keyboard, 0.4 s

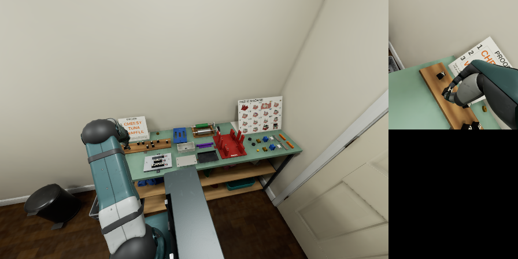R -486 721 634, 4 100 3, -52 0 85, 5, tips 15 33 124, 16 60 125, 7 44 71. Base. Head -105 41. Camera 797, 0 66 75, 100 0 0

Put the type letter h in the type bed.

> d87 f1 s5 e7 x4
